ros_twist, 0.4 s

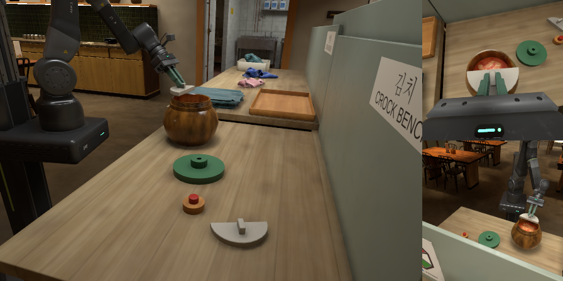R 459 155 229, 65 -20 -74, -30 -95 0, 13. Camera 661 -886 435, -7 92 -39, 100 9 4

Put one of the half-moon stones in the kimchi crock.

twist: {linear: {x: 0.028, y: 0.010, z: -0.045}, angular: {x: 0.00, y: 0.01, z: 0.00}}
gripper: {position: 0.000}
